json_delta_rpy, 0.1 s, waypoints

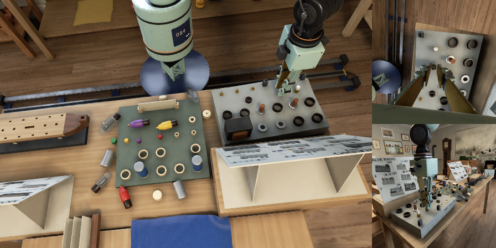R 760 -48 106, 0 0 -100, 80 -60 0, 23. Base. Camera 963 -644 880, -39 27 -88, 68 73 -8

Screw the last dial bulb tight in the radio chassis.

{"arm": {"position": {"x": 0.6, "y": -0.5, "z": 0.4}, "rotation": {"roll": -0.1, "pitch": 0.5, "yaw": 45.5}}, "base": {"forward": 0.2, "left": 0.0, "turn_left": 0.1}}
